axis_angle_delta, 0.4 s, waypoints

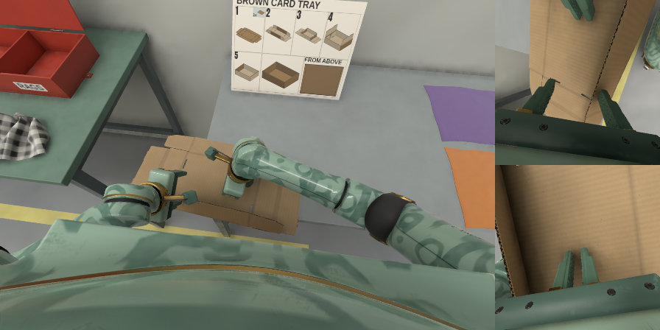R 338 96 797, 1 34 -94, 100 -7 -2, 13. L 295 216 858, 50 -5 -86, -86 9 -51, 71. Base. Head 7 63. Camera 111 7 1400, 45 5 -89, 12 -99 0

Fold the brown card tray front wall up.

right position: -0.1 0.0 -1.1; rotation: -0.46 0.87 -0.19 0.6; gripper: 1.3
left position: 1.7 -0.1 -1.1; rotation: -0.61 -0.77 0.20 0.2; gripper: 7.0
base: 0.0 0.0 0.0
